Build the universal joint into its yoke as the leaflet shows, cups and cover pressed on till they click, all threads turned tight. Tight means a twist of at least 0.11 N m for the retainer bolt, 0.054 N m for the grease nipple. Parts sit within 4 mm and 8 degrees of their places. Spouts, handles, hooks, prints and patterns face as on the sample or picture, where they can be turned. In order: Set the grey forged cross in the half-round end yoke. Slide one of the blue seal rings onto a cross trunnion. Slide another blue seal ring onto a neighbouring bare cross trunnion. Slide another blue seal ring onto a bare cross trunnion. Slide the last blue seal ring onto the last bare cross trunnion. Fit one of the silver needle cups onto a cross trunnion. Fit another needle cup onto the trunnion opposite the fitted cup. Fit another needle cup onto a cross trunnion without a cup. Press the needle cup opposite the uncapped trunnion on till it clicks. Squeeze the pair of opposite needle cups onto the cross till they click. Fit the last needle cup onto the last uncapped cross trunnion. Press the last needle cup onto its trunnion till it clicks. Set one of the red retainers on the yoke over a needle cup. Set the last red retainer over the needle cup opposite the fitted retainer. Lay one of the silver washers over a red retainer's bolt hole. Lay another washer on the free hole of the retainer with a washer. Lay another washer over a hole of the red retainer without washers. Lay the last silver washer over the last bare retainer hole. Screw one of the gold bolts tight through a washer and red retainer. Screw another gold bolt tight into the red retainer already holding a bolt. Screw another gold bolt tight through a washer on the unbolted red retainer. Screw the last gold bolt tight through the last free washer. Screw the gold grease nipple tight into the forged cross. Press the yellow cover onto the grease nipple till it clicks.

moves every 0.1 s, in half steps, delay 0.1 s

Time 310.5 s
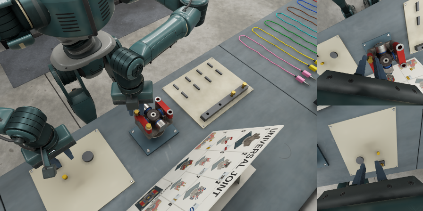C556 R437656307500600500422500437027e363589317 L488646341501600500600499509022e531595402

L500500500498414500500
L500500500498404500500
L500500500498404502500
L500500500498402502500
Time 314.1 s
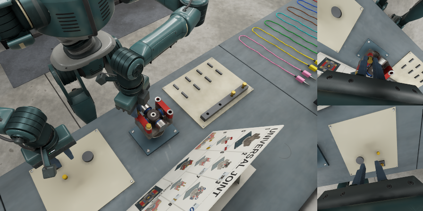C556 R437656307500600500422500437027e363589317 L488646341501600500547499588016e531595402

L500502498502592500500
L500502498502614500500
L498502500502612500500
L498500500502584500500
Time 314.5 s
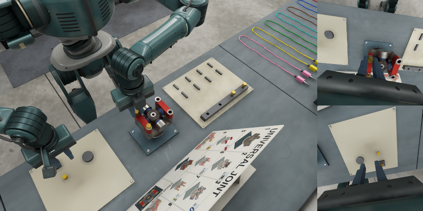C556 R437656307500600500422500437027e363589317 L488646341501600500593499537016e531595402

L498500500502552500500
L498500500502534500500
L498500500500528500500
L498500500500518500500
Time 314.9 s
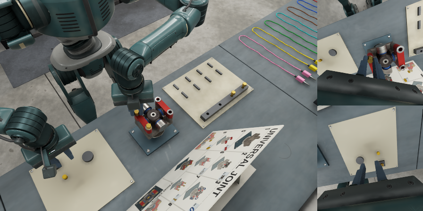C556 R437656307500600500422500437027e363589317 L488646341501600500600499507016e531595402

hold
hold
L498500500500498500510
L498500500500498500506
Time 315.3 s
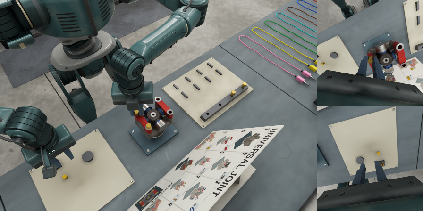C556 R437656307500600500422500437027e363589317 L488646341501600500600499504019e531595402

L500500500
L502500500500500500500
L502500500500494500500
L500500500500466500500
